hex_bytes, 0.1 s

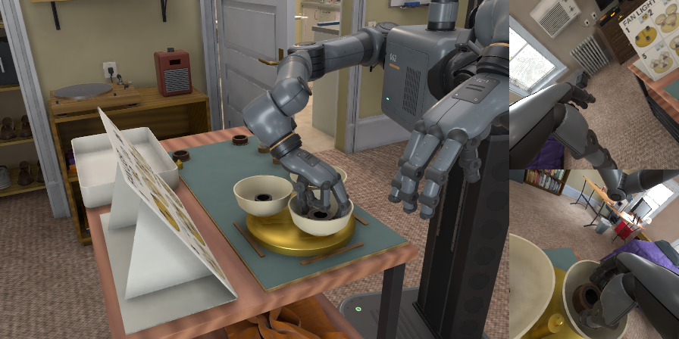R 118 436 752, 5 100 -3, 83 -6 -55, 52, tips 16 12 124, 27 81 125, 6 81 125, -13 40 66. L 218 241 473, 0 100 0, 88 0 48, 96, tips 17 13 122, 29 -106 123, 6 -107 125, -18 -107 121. Camera 518, -1 41 91, 100 3 0

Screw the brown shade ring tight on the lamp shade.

8008008008007F27F5749800800800800800800800800800800800800800800800800800800000800800800800800800800800800800800800
